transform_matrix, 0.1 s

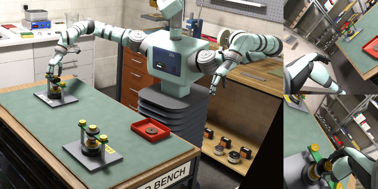R 561 -347 136, -1 -1 -100, 99 13 -1, 35, tips 13 16 104, 20 63 105, 6 63 106. L 397 459 282, 0 0 -100, -100 0 0, 81, tips 13 10 103, 18 -89 104, 3 -90 105. Camera 1547 996 767, -72 -57 -40, -64 76 7
right matrix: -0.135 0.991 -0.012 0.561 0.991 0.135 -0.013 -0.347 -0.011 -0.014 -1.000 0.136; gripper: 0.035; thumb: 0.013 0.016 0.104; index: 0.020 0.063 0.105; middle: 0.006 0.063 0.106
left matrix: 0.000 -1.000 -0.001 0.397 -1.000 0.000 0.001 0.459 -0.001 0.001 -1.000 0.282; gripper: 0.081; thumb: 0.013 0.010 0.103; index: 0.018 -0.089 0.104; middle: 0.003 -0.090 0.105

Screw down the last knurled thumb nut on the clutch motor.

right matrix: -0.569 0.822 -0.006 0.563 0.822 0.569 -0.006 -0.348 -0.001 -0.008 -1.000 0.136; index: 0.020 0.064 0.105
left matrix: 0.000 -1.000 -0.001 0.397 -1.000 0.000 0.002 0.459 -0.002 0.001 -1.000 0.282
